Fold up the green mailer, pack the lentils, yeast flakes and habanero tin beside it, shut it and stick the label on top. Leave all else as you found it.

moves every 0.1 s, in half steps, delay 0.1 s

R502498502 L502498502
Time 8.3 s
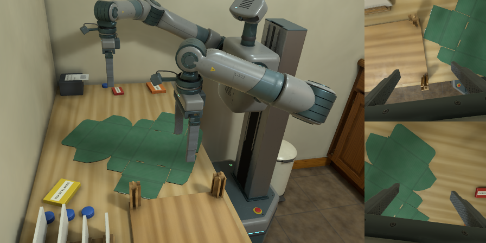C531 R433628540500600500476500597128e468574617 L509628428500600500476500597128e590586427

B499502499
B496509498
B491518495
B487527492
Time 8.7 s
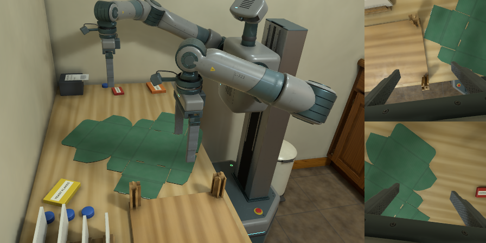C531 R434629539500600500477500597128e469574616 L509628427500600500477500597128e591586426

B483536490
B479543488
B476549486
B474554485
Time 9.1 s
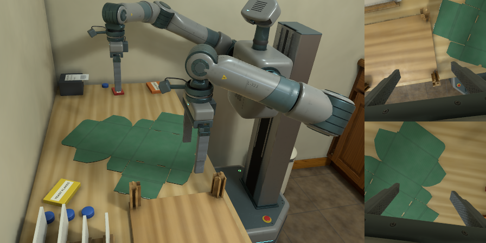C531 R444628530500600500480500598128e480574607 L516628416500600500480500598128e596586414

R502498504 B473559484
B472562483
B471563482
B470563482
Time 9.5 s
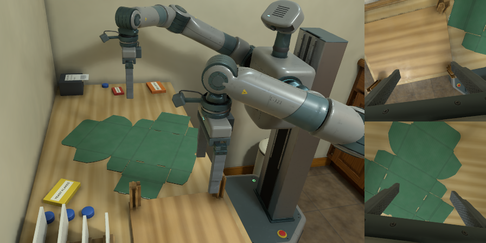C531 R459628515500600500485500599128e498574591 L524628398500600500485500599128e604586393

B471562483
B472559484
B474555485
B476550486
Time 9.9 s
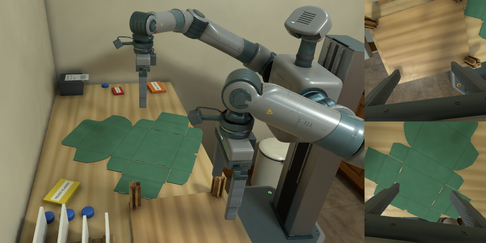C531 R473628500500600500490500599128e516574574 L533628379500600500490500599128e612586370

B479545487
B482537489
B486529492
B490520495
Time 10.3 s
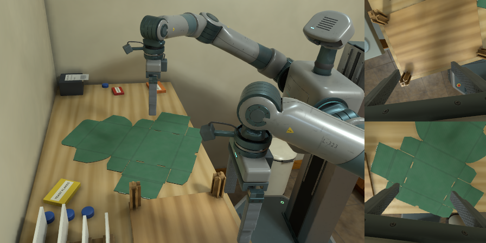C531 R482628488500600500493500600128e529574560 L538628365500600500493500600128e617586352

B495511497
hold
hold
hold
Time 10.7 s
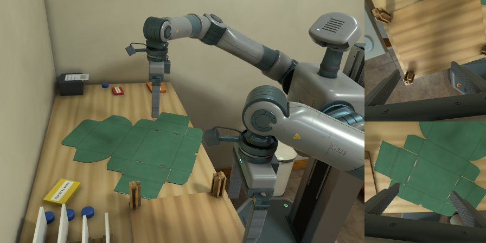C531 R484628486500600500494500600128e532574556 L539628363500600500494500600128e618585347

hold
hold
R499506514500502500492 L480502529500502500491e471494508
R494518532500504500480 L453504561500504500478e446480518
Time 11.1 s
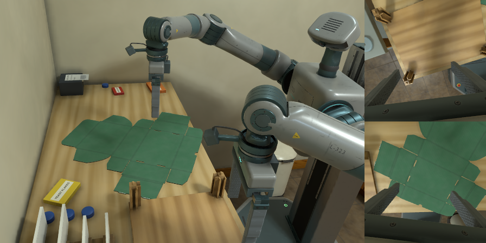C531 R484628486500600500494500600128e532574556 L539628363500600500494500600123e618586347

R488530549500506500500 L424508597500508500500e419460534
R488536557500508500487 L409510615500510500486e404448547
R487538559500510500500 L402514625500510502500e393444560
R487536561500510500488 L400514629500510502487e389448568
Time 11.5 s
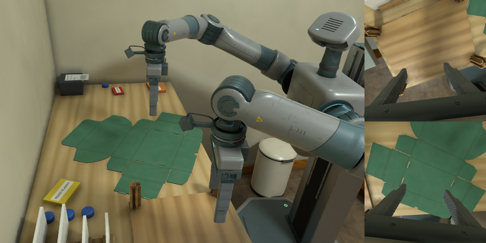C531 R482634494500600500498500600095e531576562 L526630378501600500498500600092e607580352

R487538559500508500500 L398516629500510502500e384456575
R487536561498508500487 L396514628502510502486e381464583
R487538561500510500500 L396514630502510502500e381472591
R487538561500510500488 L396514630502510502487e382482597
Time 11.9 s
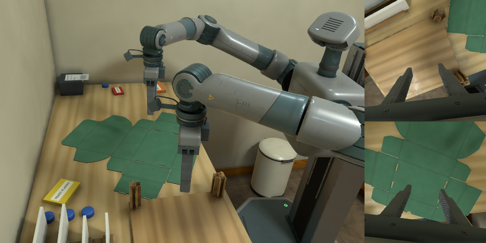C531 R479640504500600500503500600070e530579571 L508633400501600500504500600065e588571364

R487538561500510500500 L398514631500510502500e384490604
R485538561500508500487 L398516629500510502487e387498610
R485538561500508500500 L398520627500510502500e391508614
R485538561500508500488 L400526625502510502488e395518618
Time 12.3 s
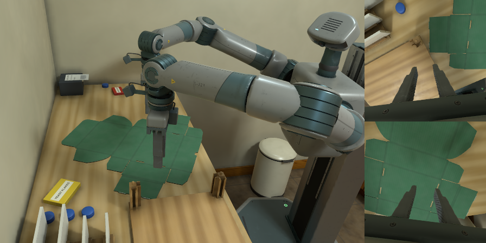C531 R477647514500600500509500600045e529582580 L490636422501600500510500599039e568569382

R487538561500510500500 L403540619502508502500e401532617
R487538561500510502488 L409550613502508502490e409542615
R487538561500510502500 L414564606500508504500
R487538561500508500488 L418572600500508504491
